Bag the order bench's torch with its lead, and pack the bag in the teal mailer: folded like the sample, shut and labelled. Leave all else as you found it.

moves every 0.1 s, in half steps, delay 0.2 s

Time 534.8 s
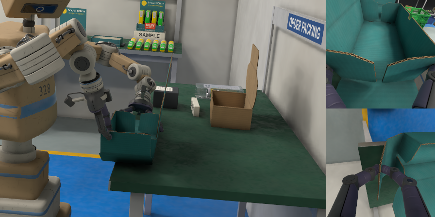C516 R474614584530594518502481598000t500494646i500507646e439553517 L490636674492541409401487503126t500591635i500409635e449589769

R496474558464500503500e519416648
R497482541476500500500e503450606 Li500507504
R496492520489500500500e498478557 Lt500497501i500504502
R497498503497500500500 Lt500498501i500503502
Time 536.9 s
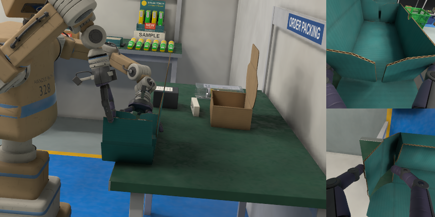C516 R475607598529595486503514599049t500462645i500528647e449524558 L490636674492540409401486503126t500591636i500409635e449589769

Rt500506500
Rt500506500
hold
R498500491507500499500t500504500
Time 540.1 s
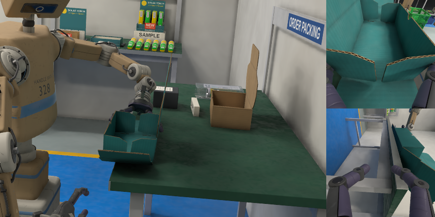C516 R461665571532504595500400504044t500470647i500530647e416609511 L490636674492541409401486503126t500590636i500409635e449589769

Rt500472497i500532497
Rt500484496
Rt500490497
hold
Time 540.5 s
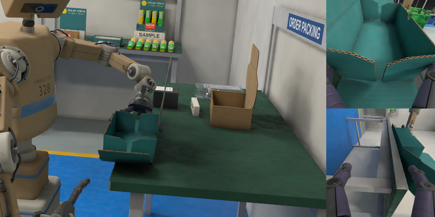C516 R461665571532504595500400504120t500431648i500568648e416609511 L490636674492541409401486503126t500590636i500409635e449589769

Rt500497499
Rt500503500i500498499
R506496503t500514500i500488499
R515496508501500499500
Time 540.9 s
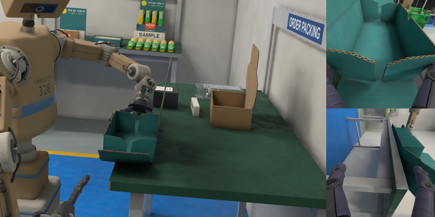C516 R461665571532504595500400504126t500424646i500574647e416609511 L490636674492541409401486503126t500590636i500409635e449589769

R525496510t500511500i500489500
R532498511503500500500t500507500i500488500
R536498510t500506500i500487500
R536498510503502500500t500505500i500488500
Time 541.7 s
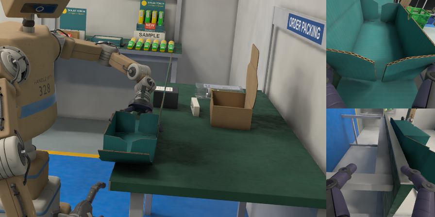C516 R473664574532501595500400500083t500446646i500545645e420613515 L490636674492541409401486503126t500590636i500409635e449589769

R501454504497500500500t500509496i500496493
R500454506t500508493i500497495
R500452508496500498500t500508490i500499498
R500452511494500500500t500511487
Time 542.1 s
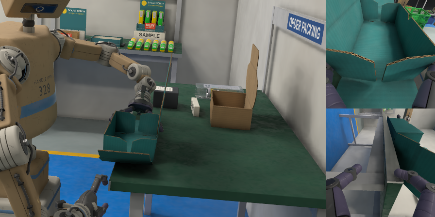C516 R475656575532501595501400501059t500457644i500532632e422605512 L490636674492541409401486503126t500590636i500409635e449589769

R499454514494500500500t500509496i500496499
R499454517494500500500t500497503i500499500e477456481
R499454520494500500500t500498501e471464483
R498454521494498500500t500501495i500501500e474468486
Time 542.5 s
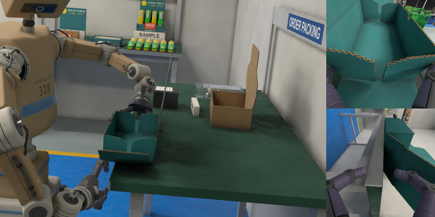C516 R475647578533504594500400504045t500468634i500530631e421594507 L490636674492541409401486503126t500590636i500409635e449589769

R499458523t500505495i500497499e483476491
R500458527497498500500t500507497i500490496
R500460530496498501500t500498501i500501500
R499462531494498500500t500500498i500504501
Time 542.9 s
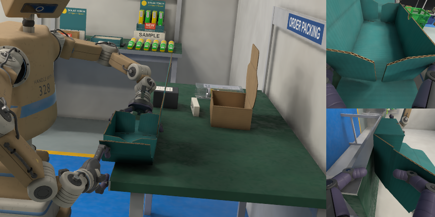C516 R475638582532507594500400508044t500468632i500528630e415587504 L490636674492541409401486503126t500591636i500408635e449589769

R500464530494498500500i500508503
R501466534494496500500i500507502
R500468535494494500500
R500470538493494501500
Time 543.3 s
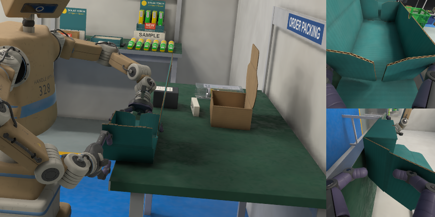C516 R476630589531511594501401511044t500469630i500530631e413584503 L490636674492541409401486503126t500591636i500408635e449589769

R500472538490494501500
R500474538490494501500i500501500
R500478535490494501500
R500484530491496502500i500500499
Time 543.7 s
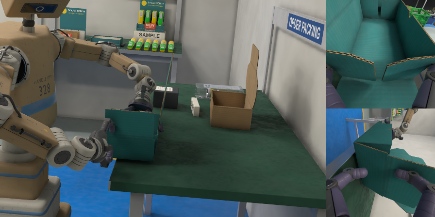C516 R476625597527517595500402518047t500469630i500533631e414582503 L490636674492541409401486503126t500591636i500408635e449589769

R499488517494498500500
R498494507497498500500
Ri500500501
hold
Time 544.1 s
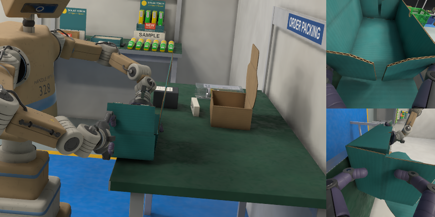C516 R476622602524522594501403523046t500469630i500531630e418581503 L490636674492540409401486503126t500591636i500408635e449589769

Li500503502
R507498505496498501500 Lt500496502i500508504
R517498509490496501500i500501501 Lt500493504i500513507
R525498518483494502500 Lt500491505i500515508
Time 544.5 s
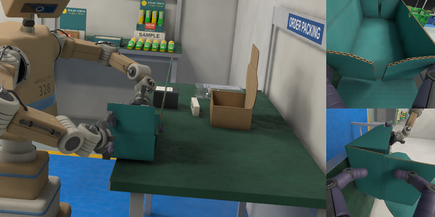C516 R476623602523523595501403523045t500469630i500530630e418581504 L490636674492541409401486503126t500591636i500408635e449589769

R531498525476492503500
R530498530469490504500
R529500528464490506500 Lt500494503
R523502525460492507500e573452539 Li500508504
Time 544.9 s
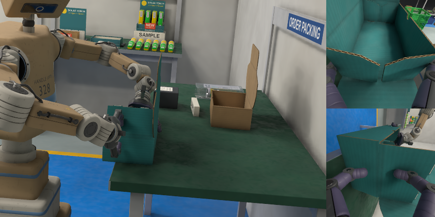C516 R482623606518536592501407537045t500469630i500531631e426579506 L490636674492541409401487503126t500587638i500415639e448589769

R519502521456496505500 Lt500495503i500507504
R512504516455498504500
R508506512456500502500i500501502
R505506512456500502500i500501502 Lt500496502i500506503
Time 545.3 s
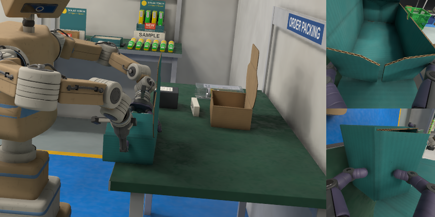C516 R487624610511562578502422562045t500469630i500530630e440569514 L490636674492541409401487502126t500587638i500414639e448589769

R502508511456500502500i500501502 Lt500497501i500505502
R498514510456500500500 Lt500498501i500503502
R497522508456500500500e547446584
R497534506459500503500 Lt500496503i500507504
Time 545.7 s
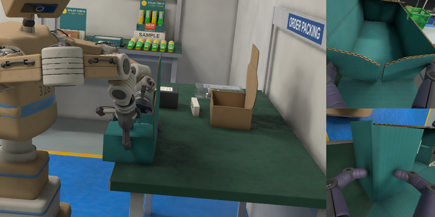C516 R488627612510583555503444583045t500469630i500531631e451558525 L490636674492541409401487502126t500587638i500414638e448589769

R497544503463500501500 Lt500494503i500510505
R499544499468502494500 Lt500495503i500509504
R502538493472504487500 Lt500496502i500506503
R505526490475504482500i500498500 Lt500497502i500504502
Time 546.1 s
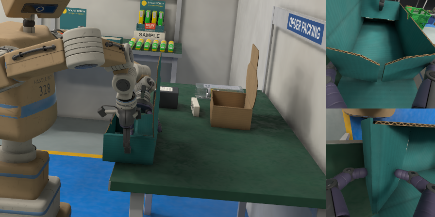C516 R489634612511595530503470595047t500469630i500532632e460550542 L490636674492541409401487503126t500587638i500414639e448589769

R506518489477502478500
R508514488478502476500i500497499
R508514488478504476500
R509512489481504479500i500497499
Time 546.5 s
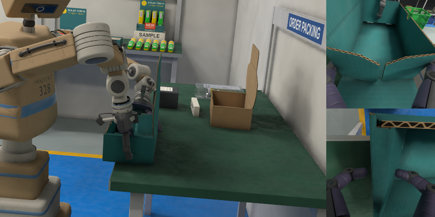C516 R490640610525596512502487599047t500469630i500533632e464548553 L490636674492541409401487503126t500588638i500414638e448589769

R506508492484502482500i500497499 Li500504502
R502504493491502490500 Lt500497501i500503502
hold
hold
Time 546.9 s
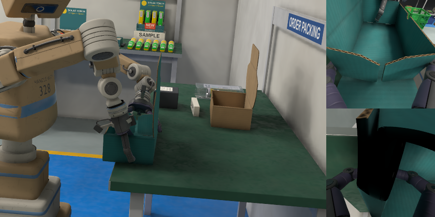C516 R493642608538592499503500600045t500469630i500531631e466547564 L490636674492541409401487503126t500588638i500414638e448589769

R499498499 Lt500496502i500506503
Rt500504500 Lt500494504i500510505
R497498497t500507500i500499500 Lt500489506i500518508
R497500494500498497500i500500501 Lt500484508i500526510
R497500494i500500501 Lt500484507i500525509
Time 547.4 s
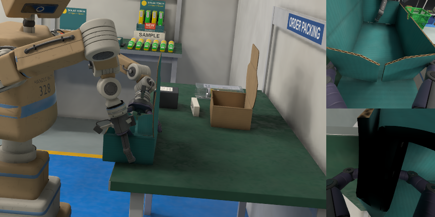C516 R493642608539592499504500600044t500470630i500530630e466547565 L490636674492541409401487502126t500587638i500414638e448589769

R497498497t500502500i500499500 Lt500485507i500523509
Ri500500499 Lt500486506i500521508
R497496497t500497500i500498499
R497496497t500500499i500493498 Lt500487506
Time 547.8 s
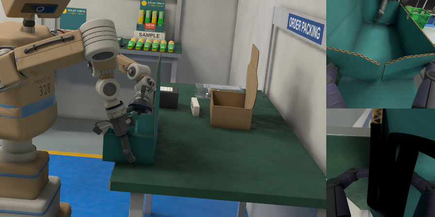C516 R493642607540592499503500600039t500476630i500531631e466547565 L490636674492541409401487503126t500586639i500415639e448589769

Rt500504498i500487496 Lt500486506i500522508
R499496499t500509496i500482493 Lt500485507i500524509
R499494499
Rt500507498i500487495 Lt500484507
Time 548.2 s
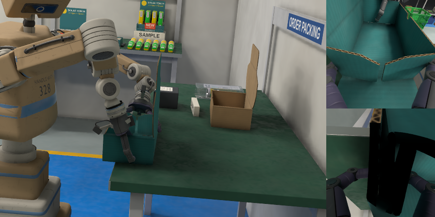C516 R493642607540592499503500600035t500476629i500528630e466547565 L490636674492541409401487503126t500586639i500415639e448589769

R497496497t500505499i500491497
R497496497t500505500i500492498 Lt500485507
R497494497t500505499i500492498
Rt500506499i500491498
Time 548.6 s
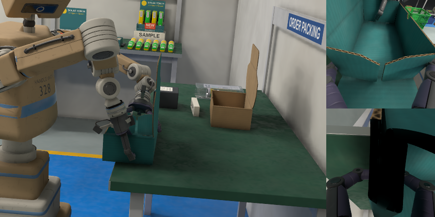C516 R493642607540592499503500600013t500486626i500515625e466547565 L490636674492541409401487503126t500586639i500415639e448589769

Rt500507499i500491498
R497496500t500507498i500491497
Rt500508497i500490496
Rt500509496i500489494 Li500523509
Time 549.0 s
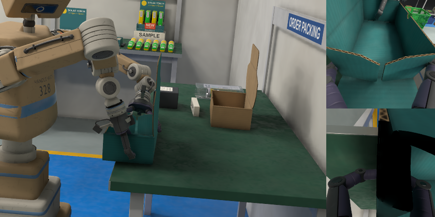C516 R493641607540592499503500600006t500489627i500511627e466547564 L490636674492541409401487503126t500586639i500415639e448589769

hold
hold
R497504500t500507496i500491495
R497510500t500506497i500492496 Lt500486506i500522508
R499516501t500505498i500493497
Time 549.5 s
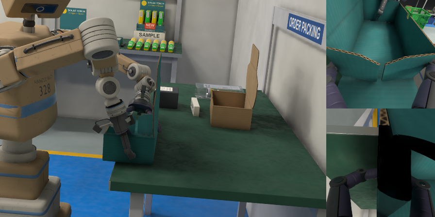C516 R493641607540592499503500600005t500490628i500511628e466546564 L490636674492541409401487503126t500586639i500415639e448589769

R497522500i500494498
R497524500t500505499e507514510 Lt500485507i500524509
R497522500t500504499i500495499
R497522500i500496499
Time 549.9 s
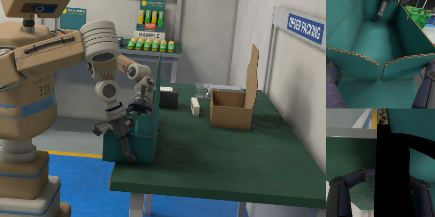C516 R493644607540592499503500600005t500489628i500511628e466548565 L490636674492541409401487503126t500585639i500415639e449589769

R497524500 Li500525509
hold
hold
R500526500
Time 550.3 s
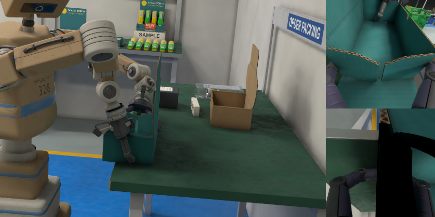C516 R493644607539592500502499600005t500489628i500511628e466548564 L490636674492540409401487503126t500585639i500415639e449589769

R500528500t500504499
hold
hold
R499528499
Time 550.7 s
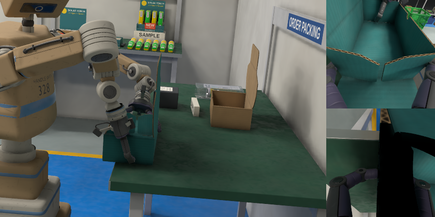C516 R493644607538593500502499600005t500489628i500511628e466548564 L490636674492540409401487503126t500585639i500415639e449589769

R500530497
hold
R499530496
hold
hold
Lt500493504i500513506
Lt500499500i500500501
Lt500501500i500499500
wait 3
Lt500498500i500503501
hold
Lt500497500i500504501
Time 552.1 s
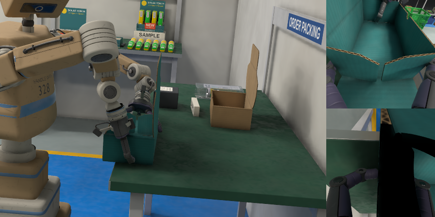C516 R492645607537593500502499600005t500489628i500511628e466549564 L490636674492541409401487503126t500587638i500413638e449589769

R499528496t500502500i500498500 Lt500498501
R500524497t500499500i500499500
R500516497t500498500i500502500 Lt500501499i500502501
R500508497t500496500i500504500 Lt500497502i500507504
R500502497t500496500i500504500 Lt500492504i500514507
R500494497 Lt500490506i500517508
R499488499t500497500 Lt500491504i500514506
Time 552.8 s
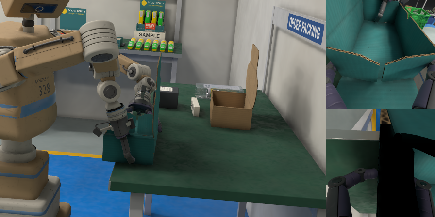C516 R492644607538593500502499600010t500487629i500513628e466548564 L490636674492540409401487503126t500587637i500414638e449589769

R499486499t500498501i500502502 Lt500493503i500511505
R499488499i500501501 Lt500496502i500507503
Lt500497502i500505503
Li500505503
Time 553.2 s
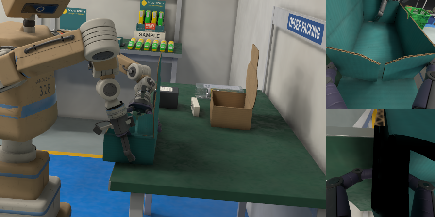C516 R493642607539592499502500600017t500483629i500516629e466547565 L490636674492540409401487503126t500586638i500415639e448589769

Li500505503
Lt500498501i500504502
Ri500498500 Lt500499501i500502502
Li500501500
Ri500498499 Lt500500501i500501500
Ri500498499 Lt500500499i500500499
R496500496 Li500499500
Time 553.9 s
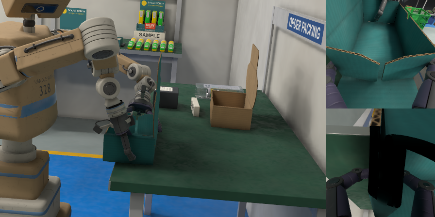C516 R493642607540592499503500600019t500482630i500518630e466546565 L490636674492540409401487503126t500588638i500413638e448589769

Ri500498499 Lt500500499i500499500
Lt500498501i500502501
Ri500498499 Lt500495504i500509505
Lt500491505i500514507
Rt500505500i500500501
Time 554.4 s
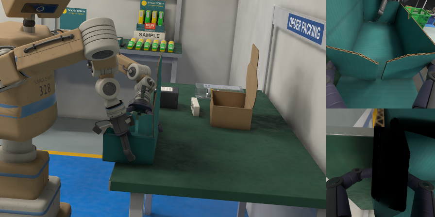C516 R493642607540592499503500600018t500482630i500517630e466547565 L490636674492540409401487503126t500588636i500411637e448589769

R497500497496500501500i500501501 Lt500494503i500509505
R497500497491500502500 Lt500497502i500505503
R497500497489500502500t500503500 Lt500499501i500503502
R497500497489502502500t500500499i500496498 Lt500500501i500502501
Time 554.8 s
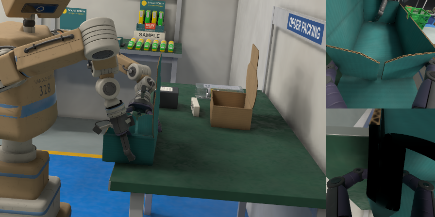C516 R493642607539592498503501600015t500486630i500517630e466546565 L490636674492540409401487503126t500585639i500414639e448589769

R494500497487502504500t500503498i500490496 Lt500501500i500501500
R494500497489500502500t500505496i500486493 Li500501500
R496500498489500502500t500506496 Li500499500
R496498498489500502500t500507496i500490496 Lt500499500
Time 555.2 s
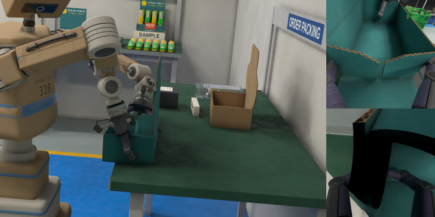C516 R492642606537592489503510599013t500487629i500516630e466546571 L490636674492540409401486503126t500588638i500413638e448589769

Rt500507497
Lt500500499i500501501
Rt500508496i500490496 Li500501500
Rt500509495
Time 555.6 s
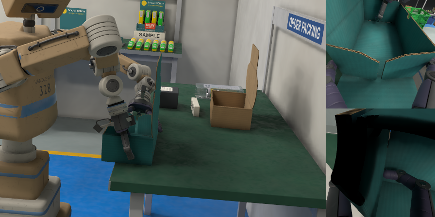C516 R492643606536592483503517598006t500489629i500511628e466546576 L490636674492540409401486503126t500588638i500412638e449589769

R499500499 Lt500500501
Rt500507496i500490496
R499508499t500506497i500492498 Lt500497502i500502501
R499516499t500505497i500494498 Lt500498501
R499520499t500504498i500495499 Li500501501
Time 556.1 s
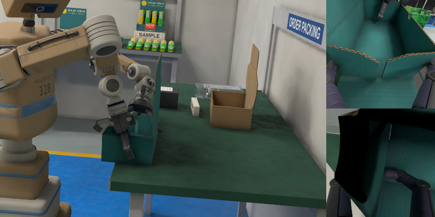C516 R492642606536592483503517598006t500489629i500512629e466546576 L490636674492540409401487503126t500590637i500412638e448589769

R499524499i500496499
R499520499t500503499
R497518500i500497499 Li500501500
R496520498i500496499
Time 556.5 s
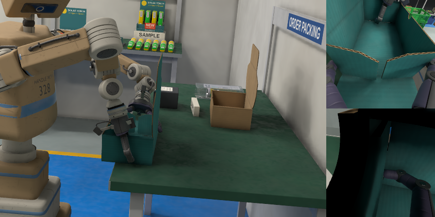C516 R492645606536592483503517598006t500489628i500512629e467548577 L490636674492540409401486503126t500589637i500412638e449589769

R497522497i500497500 Lt500499500
Rt500504500
Ri500498501
Lt500498501i500504502
